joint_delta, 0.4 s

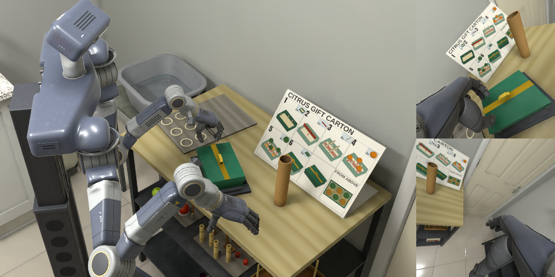R joints 83 67 -50 108 68 -97 8, 422 -409 1241, 0 0 -100, 100 0 0, 96, tips 15 -12 123, 21 106 124, 4 106 125, -13 107 122, -28 104 102. L joints -61 17 56 119 -19 -88 2, 451 161 1070, 2 0 -100, -99 -14 -2, 40, tips 15 -19 124, 24 -75 126, 6 -74 125, -10 -41 66, -21 -39 60. Torso joints 749. Base. Camera 215 -1300 2335, 12 75 -65, 99 -15 0

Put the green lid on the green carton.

R499500500498499501499500 L512470514601535416467500t500500500i500500500m500500500l500500500 B500500500
